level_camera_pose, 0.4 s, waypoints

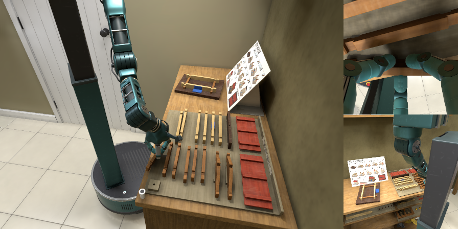R -58 664 581, 0 100 0, -82 0 -57, 16, tips 0 -17 152, 14 8 152, -14 8 149. Base. Camera 704, 0 62 78, 100 0 0
R486666395500600500418500443016t500500500i500500500m500500500 B500500500

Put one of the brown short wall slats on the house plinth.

R486657395500600500418500443002t500503499i496498499m507496497
